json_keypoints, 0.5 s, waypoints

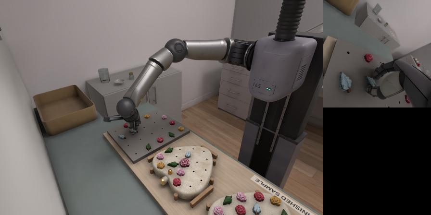R 520 -342 48, -1 0 -100, -64 -77 1, 26, tips 12 20 105, 20 58 106, 5 59 105, -8 34 56. Base. Camera 808 309 569, -49 -71 -51, -81 59 -5
{"arm": {"points": [521.0, -341.4, 168.0, 534.9, -324.0, 47.9, 505.4, -359.1, 48.1], "thumb": [12.5, 20.0, 104.6], "index": [19.7, 58.4, 105.6], "middle": [4.9, 58.7, 105.3], "ring": [-8.3, 34.0, 55.7]}, "base": [0.0, 0.0, 0.000]}

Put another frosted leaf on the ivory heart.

{"arm": {"points": [520.8, -341.2, 163.9, 526.6, -333.7, 43.9, 513.8, -349.0, 44.0], "thumb": [12.6, 31.2, 102.9], "index": [19.7, 48.7, 104.6], "middle": [4.9, 50.9, 104.3], "ring": [-8.3, 34.0, 54.7]}, "base": [-0.6, 0.2, 0.000]}
